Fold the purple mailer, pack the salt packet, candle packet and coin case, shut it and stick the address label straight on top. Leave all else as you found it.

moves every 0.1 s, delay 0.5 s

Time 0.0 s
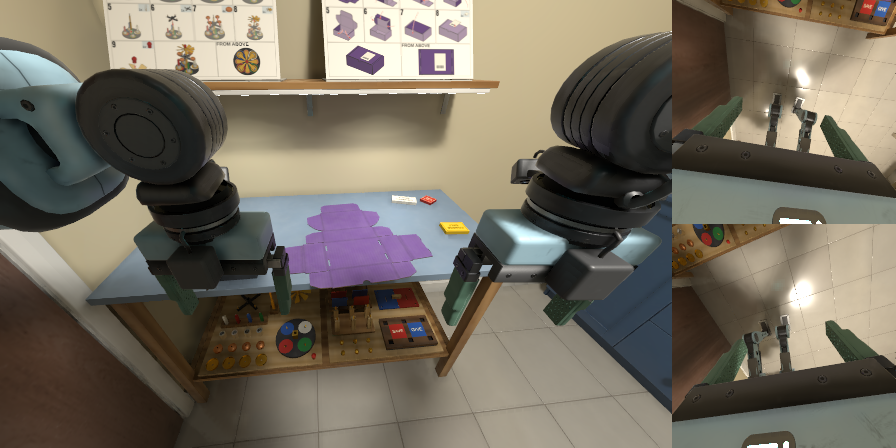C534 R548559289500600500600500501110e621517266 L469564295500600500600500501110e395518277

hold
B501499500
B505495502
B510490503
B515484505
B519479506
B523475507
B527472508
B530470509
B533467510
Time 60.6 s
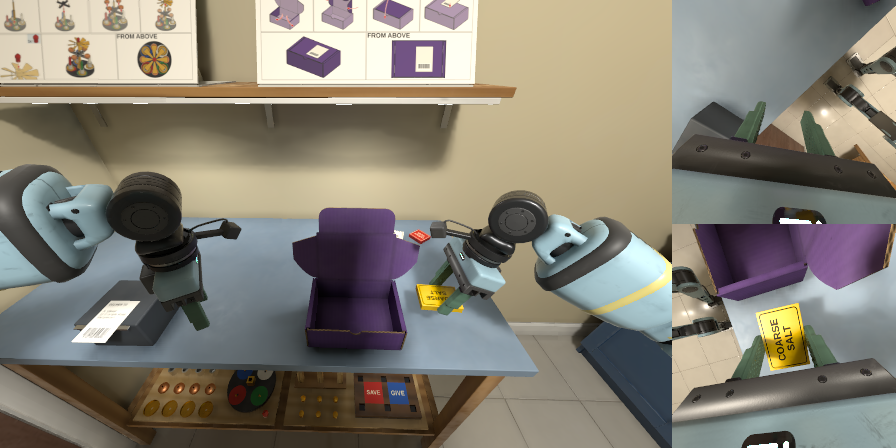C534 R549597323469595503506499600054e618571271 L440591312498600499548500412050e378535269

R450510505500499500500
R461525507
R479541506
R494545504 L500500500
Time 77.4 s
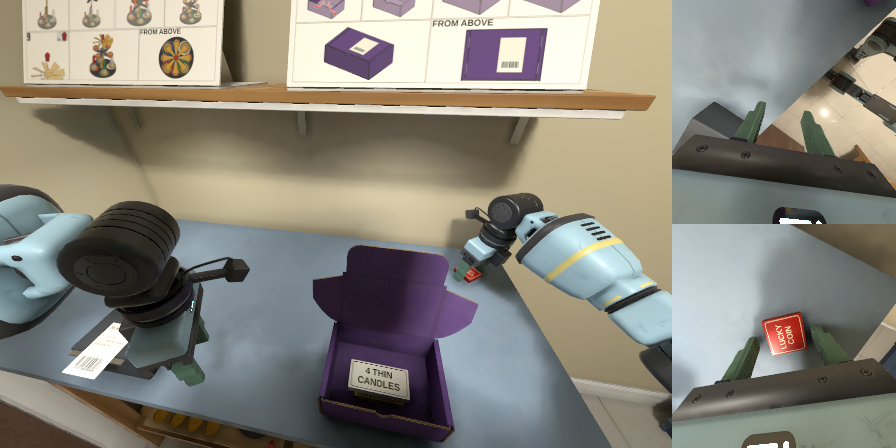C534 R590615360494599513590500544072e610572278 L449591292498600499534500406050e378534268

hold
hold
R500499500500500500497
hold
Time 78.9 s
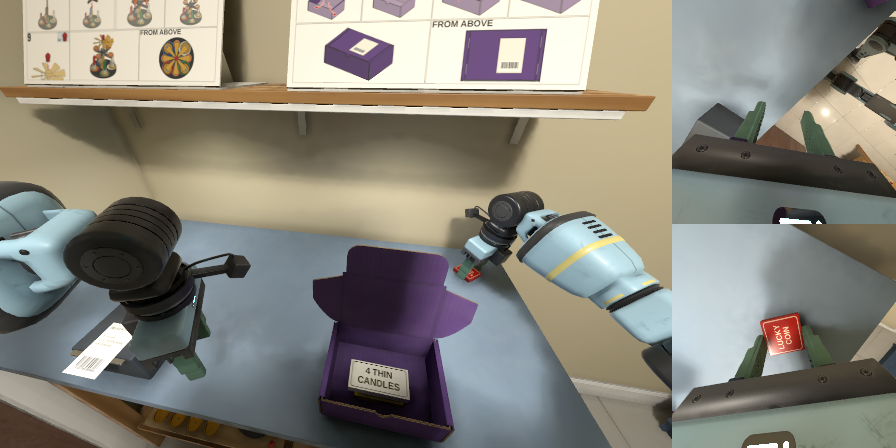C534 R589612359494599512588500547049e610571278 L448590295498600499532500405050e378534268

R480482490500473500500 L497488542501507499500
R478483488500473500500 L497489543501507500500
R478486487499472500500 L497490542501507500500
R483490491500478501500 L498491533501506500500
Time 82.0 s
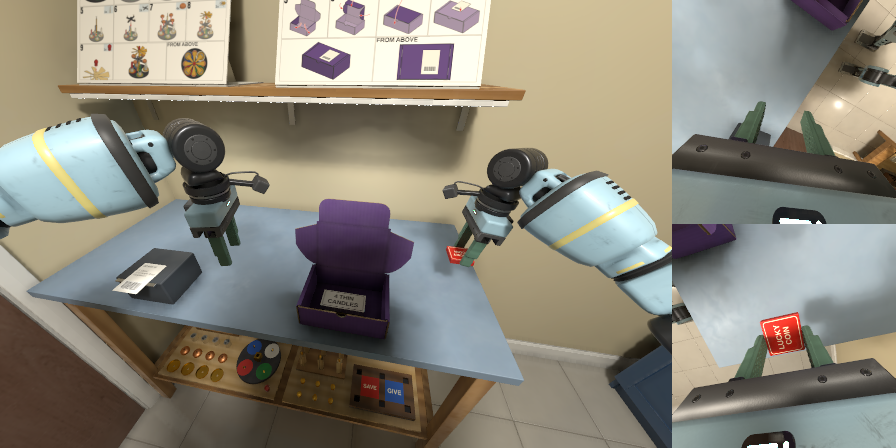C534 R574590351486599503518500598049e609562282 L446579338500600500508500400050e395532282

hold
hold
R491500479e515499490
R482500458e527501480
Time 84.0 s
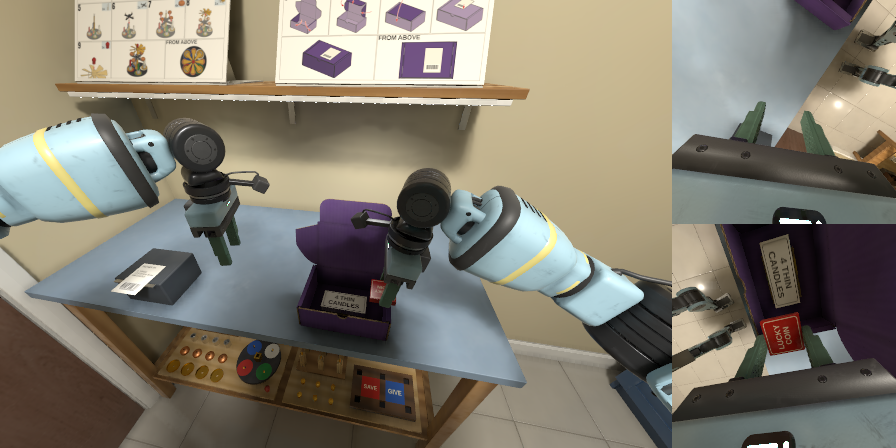C534 R522593326486599502518500598049e596565288 L446579338500600500508500400050e395532282

R501517502
hold
hold
R501496499
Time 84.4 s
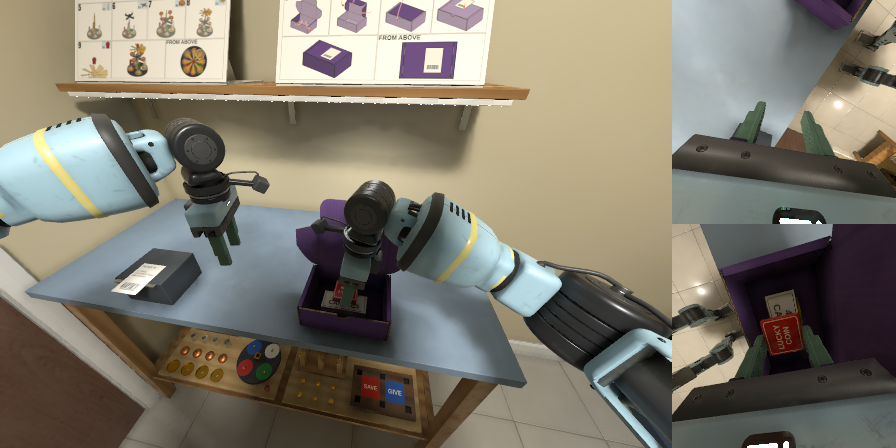C534 R505603331486599502518500598049e578567292 L446579338500600500508500400050e395532281

R502479497
R506463494500500500497
R520464489
R534473486500500500497
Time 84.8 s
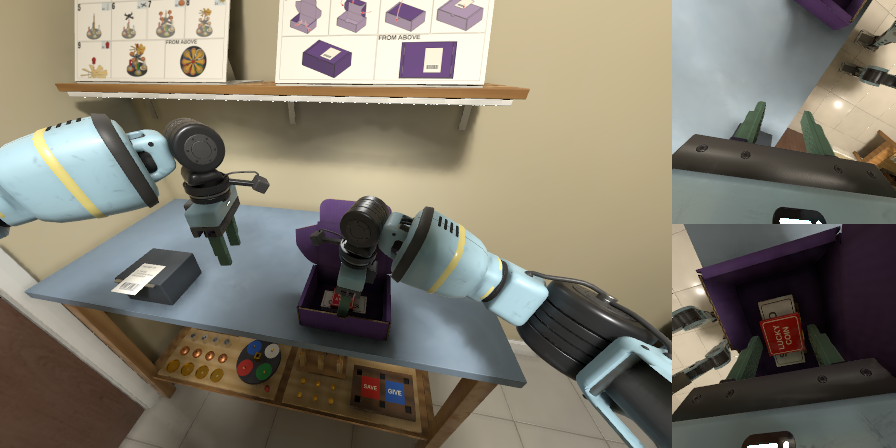C534 R505608332486599502518500598064e578569292 L446579338500600500508500400050e395532282

R543481487499501501500e542487490
R546484489498502501497e546482487
R545482492497503501500e540485486
R544479496496505501497e536483485
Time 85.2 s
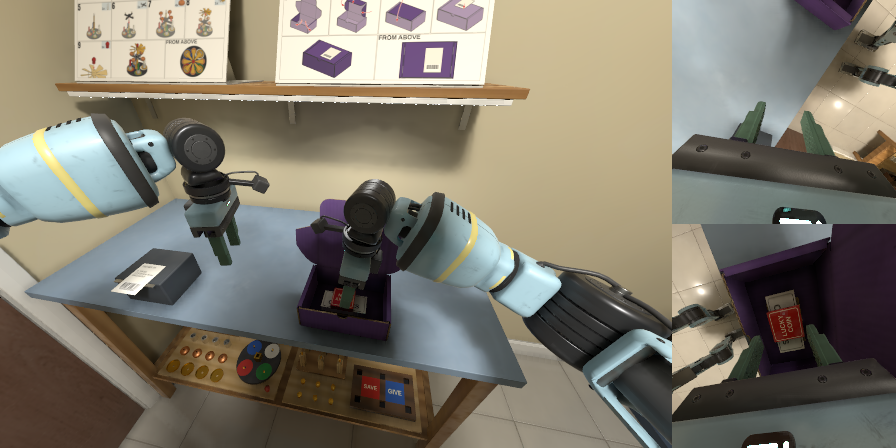C534 R508597330486599503518500598061e579566292 L446579338500600500508500400050e395532282

R543476499496506501500e532478485
R542475500496506502500e528481485 L503500502500500498500
R537475507495506502500e519481489 L518501512497499489500
R529475517495507502500e507478496 L535502522495498479500
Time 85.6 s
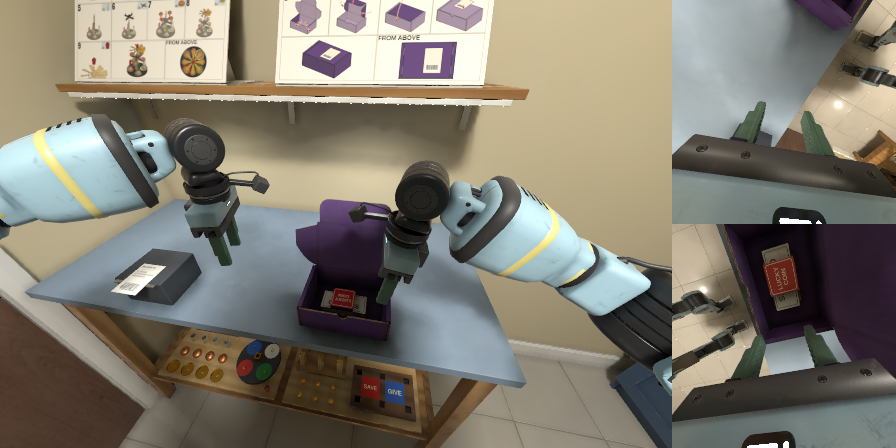C534 R529588324485599501521502598055e600559287 L446579338500600500508500400050e395532282

R509480530495507502500e487481509 L543502528494498474500
R490486539495506502497e468485520 L543501529494498473500
R479490544496506501497 L543501529494498472500
R479492541497505501500 L539500527495498474500
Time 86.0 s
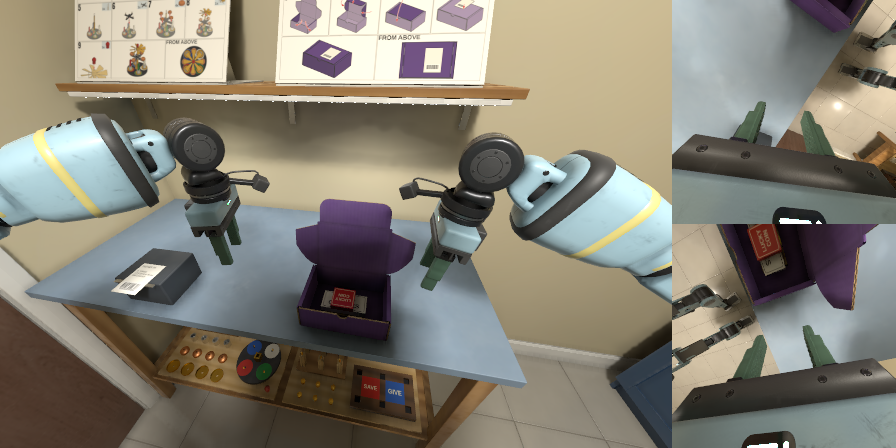C534 R546577325482598496530509595052e612550281 L449579340507600498509498400050e397533283

R486496525498503501500 L525500516497499484500
hold
hold
hold
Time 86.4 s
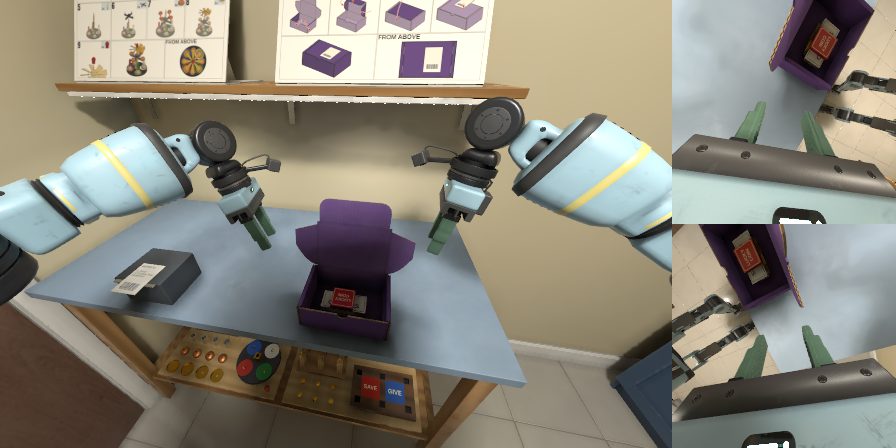C534 R545569340478597491538517591049e601543287 L467579352545589490508485401050e409542290

hold
hold
L500500500
R500500500
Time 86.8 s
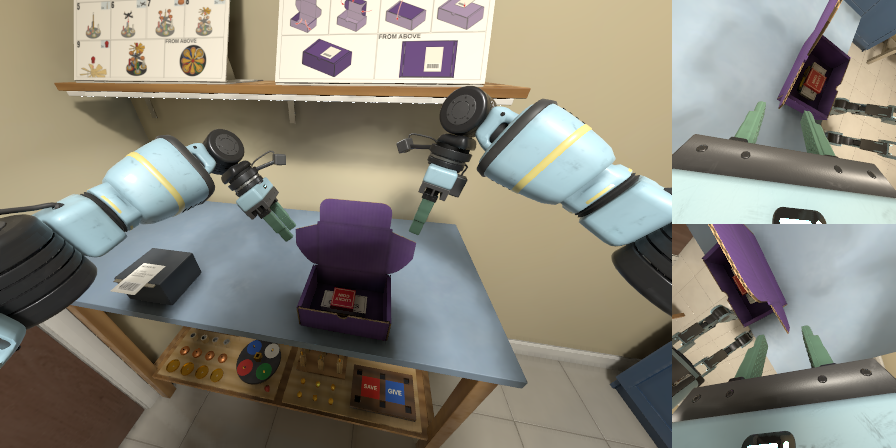C534 R542568347477597490541519589049e593541291 L474579357557581488506481402050e415545292

hold
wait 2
R500500501
hold
hold
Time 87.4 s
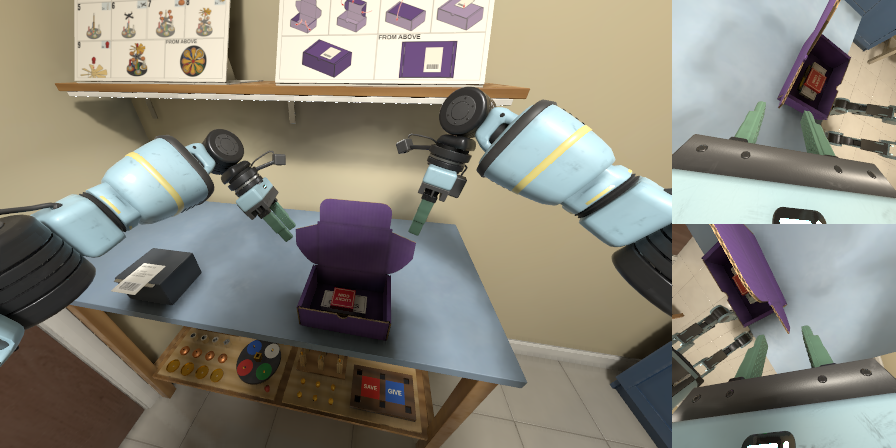C534 R542568347477597490541519589049e593541291 L474579357557581489507482402050e415545292

hold
R498512497501500499496 L505508498501500500495
R496524495501500499491 L511515496501500499490
R496530494501501500500 L513519495501500499500
R497526494502501500460 L511517496502500500460
R497515493 L507510494
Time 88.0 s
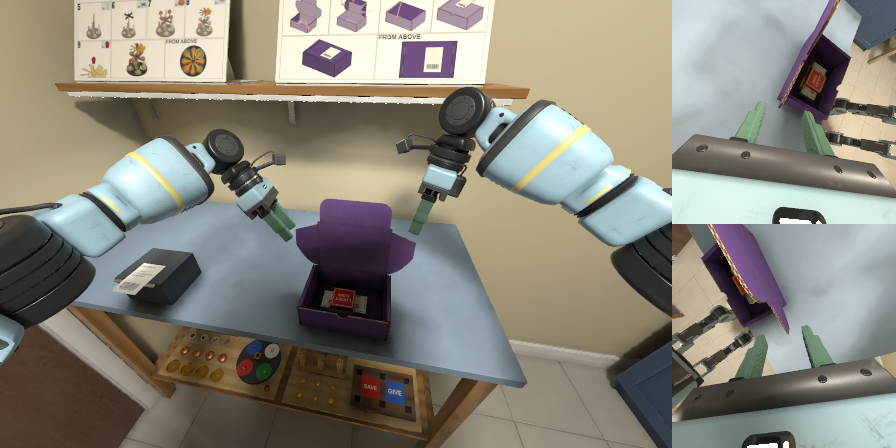C534 R542568347477597490541519589049e593541291 L474579357557581489507482402050e415545292

R497504493 L502503493e493499498
hold
R500501498500501500500 L499500499500498500500
R499500497500510498500 L500500497501490501500
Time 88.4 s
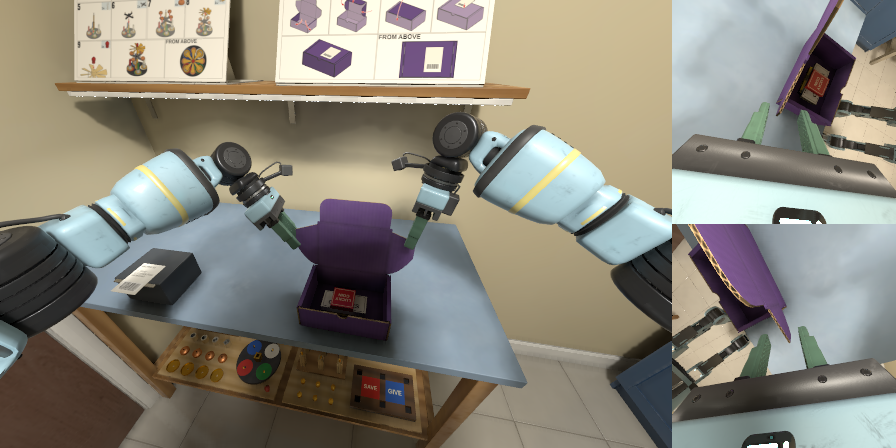C534 R540578345478597492542517589033e595546290 L478585355558581490507483402033e414548291

R497499494500520497500 L500499494501481503500
R495499492500524496500e507495497 L501498492502476503500
R495499493500524496500e504495498 L502498492502475503500e475488489
R494499493500524496500e502496499 L503498493502476503500
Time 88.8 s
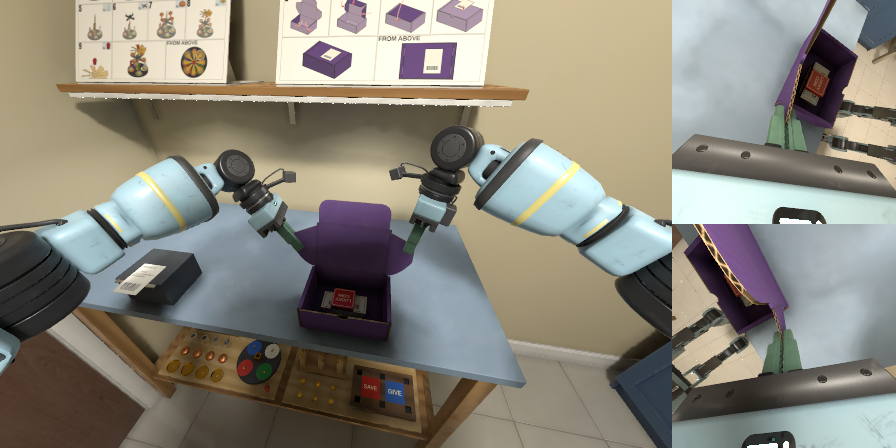C534 R539580343478597493542516590002e598549289 L479587353557581491507484402002e412549291

R494499493501525496500 L503499493503476503500
R493500492504523497500 L503500492506477502500
R492501490508522497500 L503501490509478500500
R492502489510522497500 L503502489511479499500
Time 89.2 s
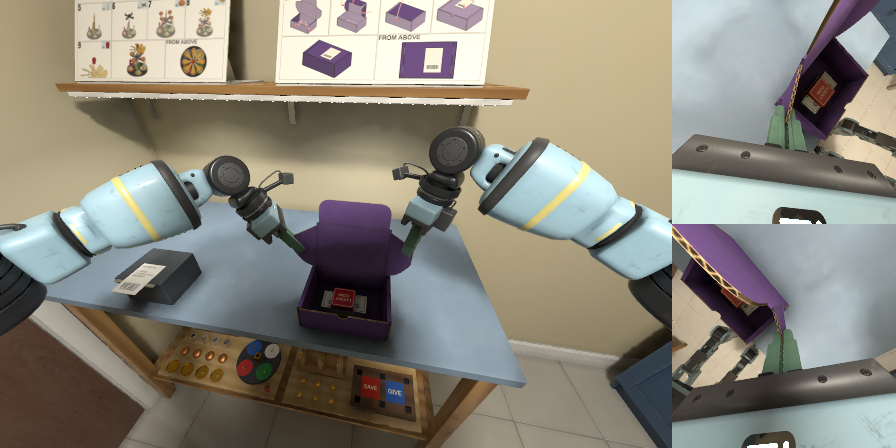C534 R537580340482598501568512572002e601547288 L480586350553584512539488409002e400546286

R492503489511522498500 L504503490511479498500
R491503490511521499500 L504504491511478497500
R491504491511521500500 L504505492511478496500
R491505492512521501500 L505505493511479495500e511510507
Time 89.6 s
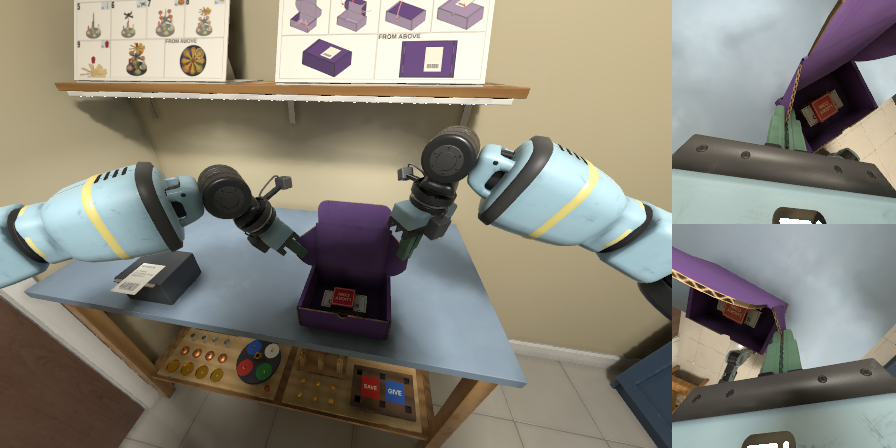C534 R534580336490599513590504544002e602546287 L481587346543583536568496427002e395541283

R491506492513521502500 L505505493512479494500e515514509
R491506492514520503500 L505506493512480493500e516520509
R492507492514519503500 L505507494513481492500e518523509
R493509492517516503500 L504508494515484491500e517526507
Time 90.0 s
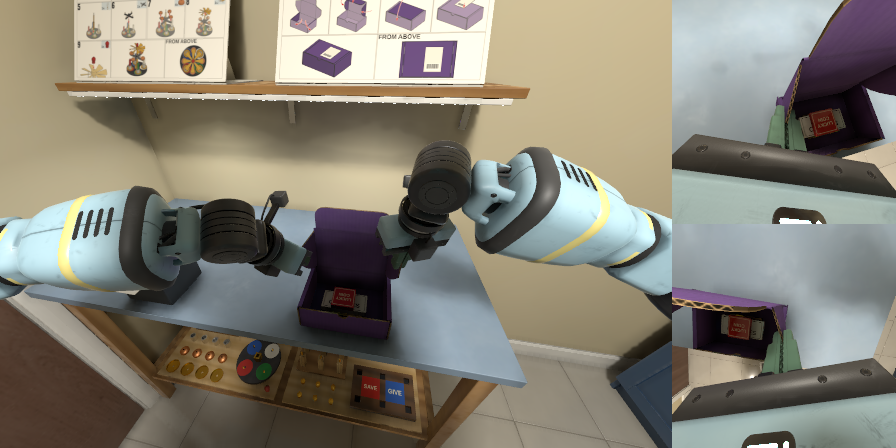C534 R531581332499595532599496514002e601547287 L483588342531573561588504452002e394542283

R494512491519511502500 L502511494518488491500e514528504
R496514491521506499500 L500512495521494493500e508529500
R498513491522502498500 L499511496522498494500e505529497
R498509494514500498500 L499508497514499496500e502519498
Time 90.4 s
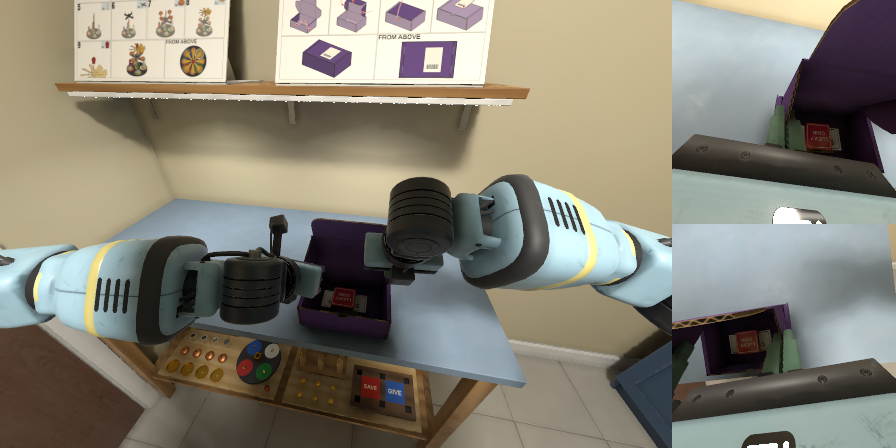C534 R527585329509586550599499483002e597549289 L485591339516557581598501480002e401550287

hold
hold
hold
R500500500500500501524
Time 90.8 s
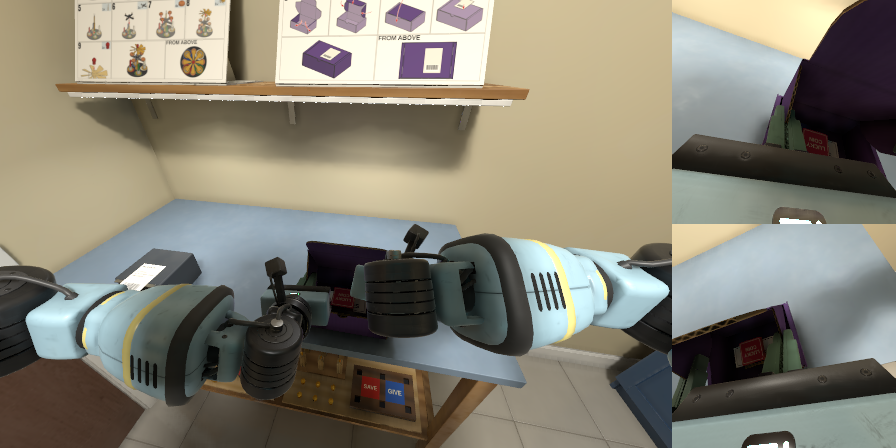C534 R525590325516566573596506474002e594554290 L486595336512529595599494490002e405562287

hold
hold
hold
hold
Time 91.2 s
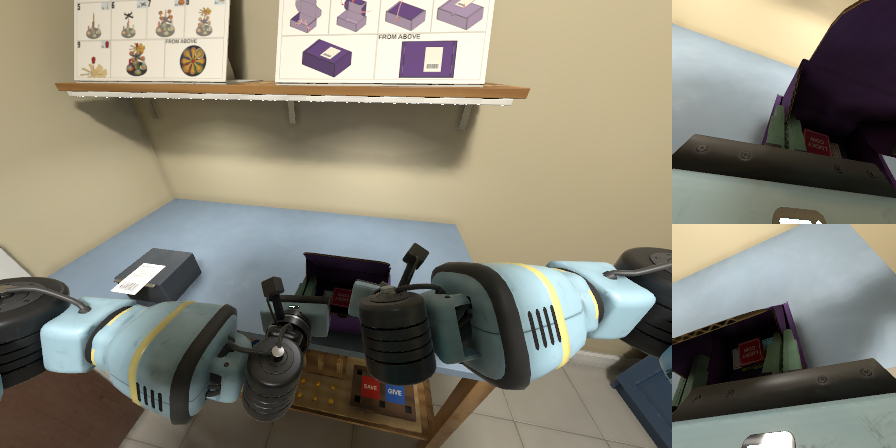C534 R525591324516563576596506474002e593554291 L486595336511525596599493490002e406563287

hold
R500500500500500500500
hold
R501493494499499499500e502492500
R503480483498496498500e505477499
R508474481495489496500e517466494 L500500500501502501500
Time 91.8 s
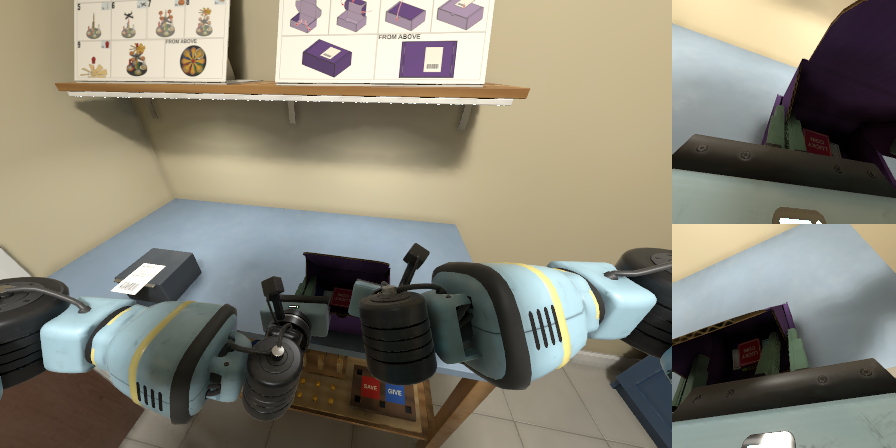C534 R525591324516563576596507474020e593554290 L486596336511525596599493490002e406563287

R516476489491482493500e532470485 L499500500501504503500
R521480497488477490500e543475477 L498500500501505504500
R523480502488475490500 L498499500501506504500
R519481506488476490500e536490476 L498500500502505503500
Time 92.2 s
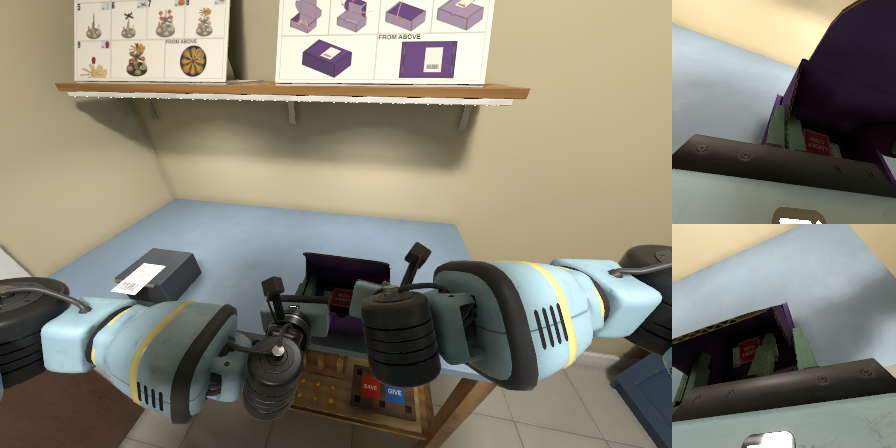C534 R526587321515564575597505477026e594550290 L486596336511525596599493490002e406563287

R514480511488476490500
R506481516488476489540 L499501501500500500500
R499481521488475489540
R494481522488475490540
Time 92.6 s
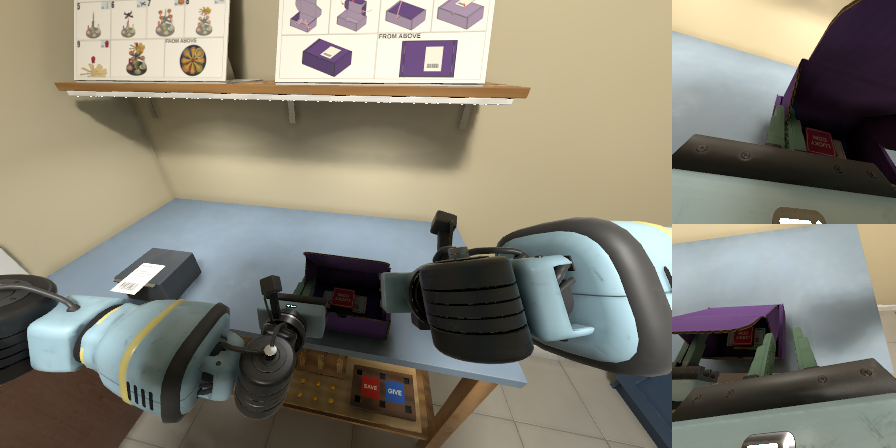C534 R534578318501574567599491508026e610538282 L485596336517525595599499483002e403561286

R491483521488475490529 L500500500
R486488518489475489500
R480494513489476489500
R474499508488476489500
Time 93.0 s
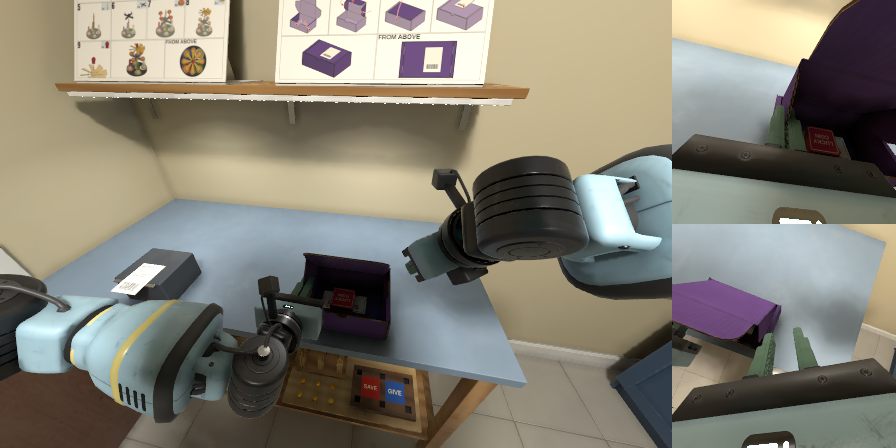C534 R537569325492586551587481545041e615534278 L485596336518524595598501481002e402560286

R469503504488475490500
R466505502488475490500
R467506501489476490500
R474511496492481492500e464498509
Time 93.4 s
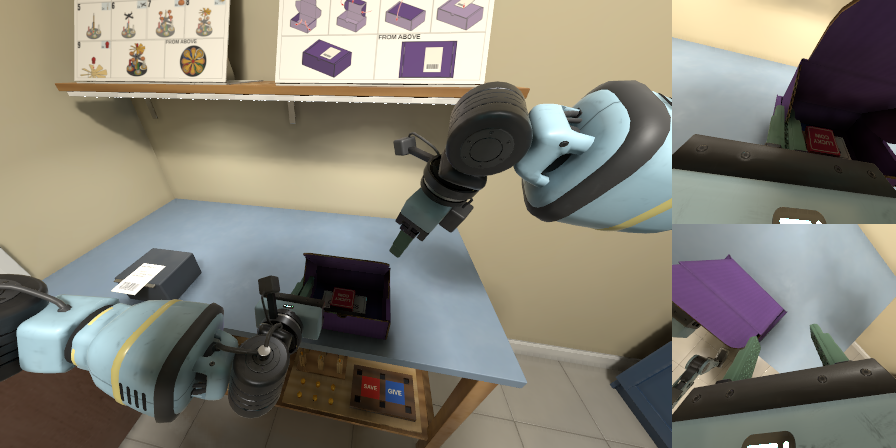C534 R531563332491595531561481577070e604530284 L485596336518524595598501481002e402561286

R486519489496491496500
R495523486499498499500
R498523488
R499523493
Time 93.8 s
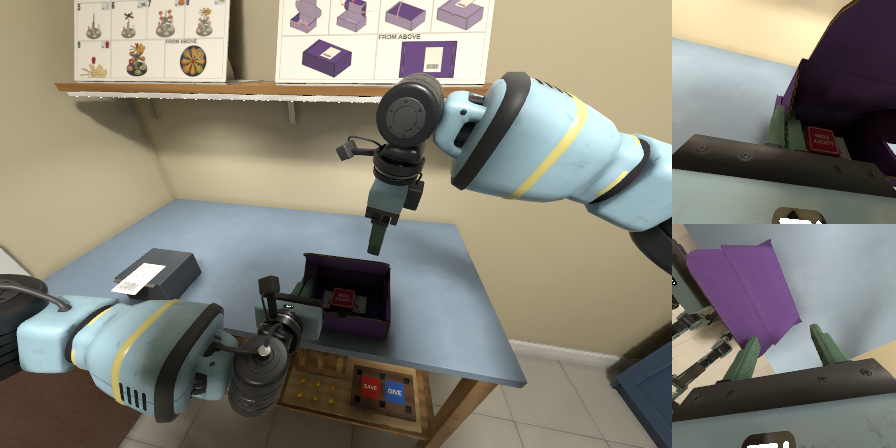C534 R517565333498599511526490596070e584529292 L485596336518524595598501481002e402561286

R500523499
R502522505
R503519511
R503515509502501500479
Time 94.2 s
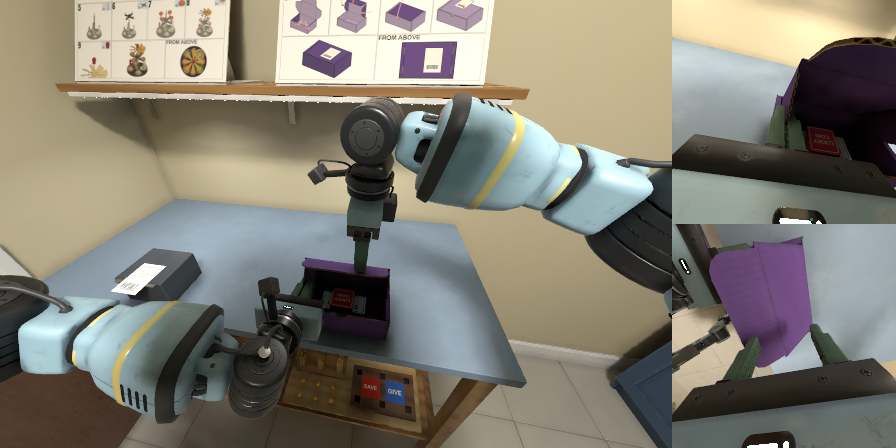C534 R513572329501600506518494598070e580531293 L485596336518524595598501482002e402561286

R500510500504501500500
R500507497510500498463e507497498
R501505502517500497500e508492497
R501502505517501497500 L501499498
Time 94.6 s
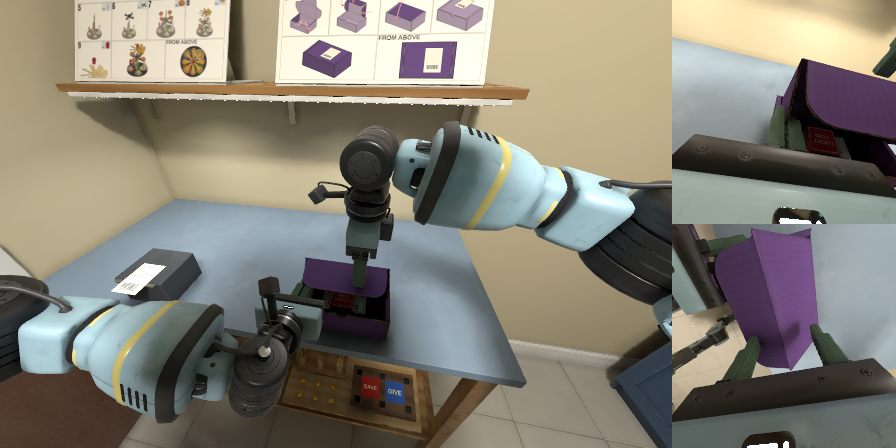C534 R513580329501600506518494598071e582536293 L485596336518524595598501481002e402561286

R500502503509501499497
hold
hold
hold
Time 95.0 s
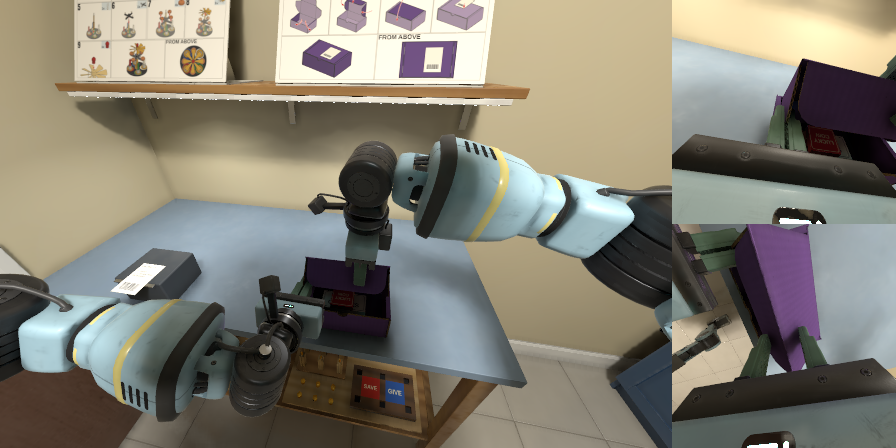C534 R513584330504598519517480597032e583536293 L485596336517525595598501482002e402561286

hold
L501499499501501499520
hold
hold
hold
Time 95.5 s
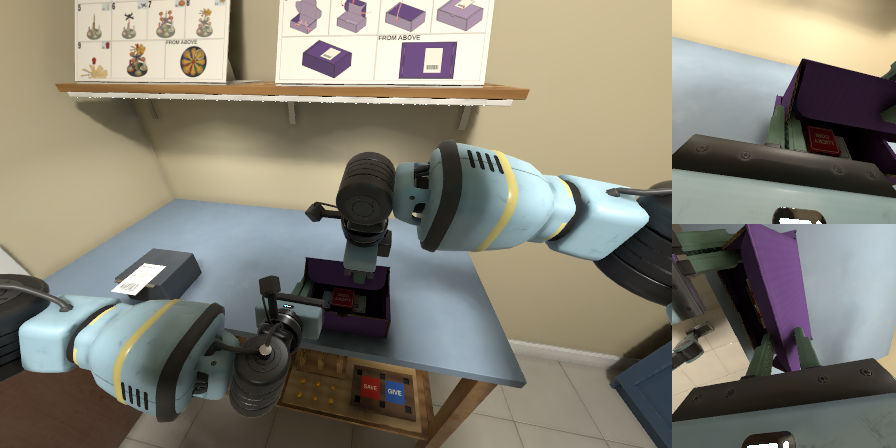C534 R513584331505596527517473595030e584535293 L485596336517525595598501482002e402561286

L499501498497500500500
L498501493491498500500
L496499483484499502500
L494496471478503504500e487476497
R500504499504500499500 L486493472473506506500e478467491
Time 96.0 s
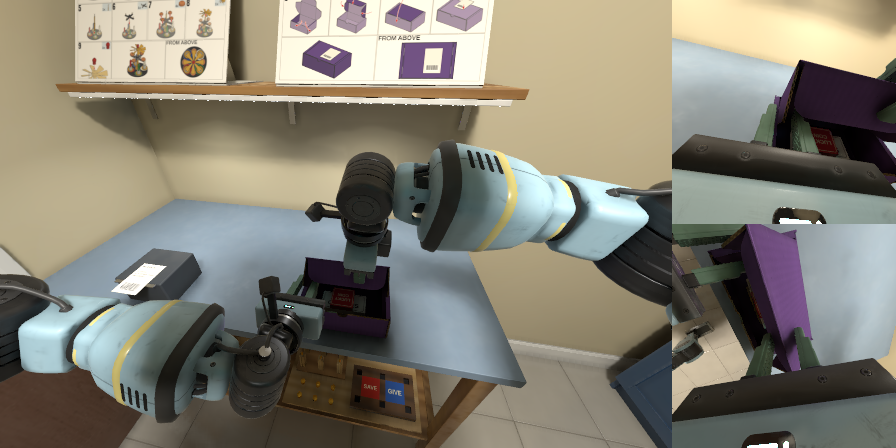C534 R513584331505596527517473595030e584535293 L485596336518524595598501481022e402561286

R500508496511501498500 L475491486471505508500e469476484
R499511493515501497500 L469491506479507511500e472485482
R499512493516500497500 L468493526492513516500e478486484
R499513494517500497500 L468495538502517520503
